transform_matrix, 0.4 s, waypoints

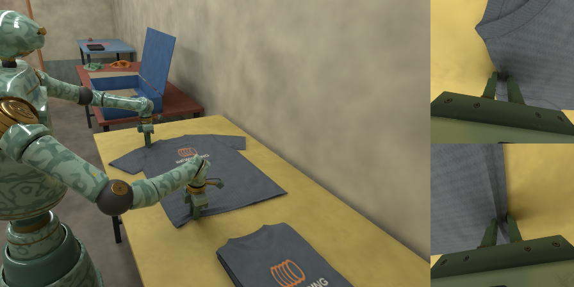R 540 -300 14, 0 11 -99, 0 -99 -11, 22. L 535 299 14, -1 -11 -99, 1 -99 11, 22. Base. Camera 207 -1067 726, 42 79 -45, 89 -45 4
right matrix: 1.000 -0.002 0.004 0.540 -0.003 -0.994 0.109 -0.300 0.004 -0.109 -0.994 0.014; gripper: 0.022
left matrix: 1.000 0.007 -0.005 0.535 0.007 -0.993 -0.115 0.299 -0.006 0.115 -0.993 0.014; gripper: 0.022
base: 0.000 0.000 0.000

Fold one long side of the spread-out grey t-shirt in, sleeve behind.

right matrix: 1.000 -0.002 0.007 0.540 -0.003 -0.993 0.117 -0.297 0.007 -0.117 -0.993 0.012; gripper: 0.012
left matrix: 1.000 0.007 -0.005 0.535 0.006 -0.993 -0.115 0.295 -0.006 0.115 -0.993 0.012; gripper: 0.012
